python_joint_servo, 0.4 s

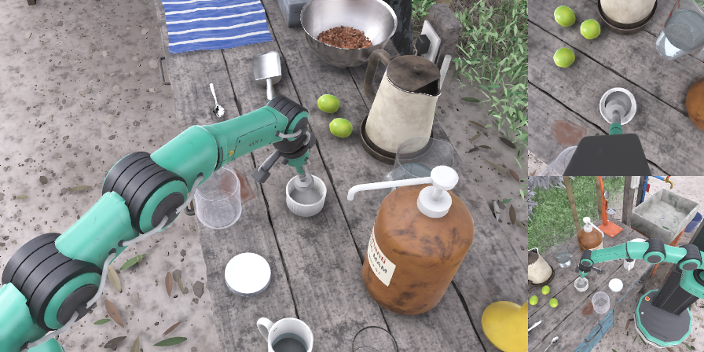R joints 71 76 -8 45 0 50 0, 282 -660 73, 9 -27 -96, -95 -32 0, 40. Torso joints 742. Camera -313 -205 1039, 53 -32 -79, -51 -86 0
arm.servo_j([1.247, 1.328, -0.136, 0.784, 0.002, 0.873, -0.001])
arm.gripper.move(0.040)
torso.move(0.742)

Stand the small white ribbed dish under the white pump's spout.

arm.servo_j([1.249, 1.405, -0.146, 0.705, -0.006, 0.905, 0.010])
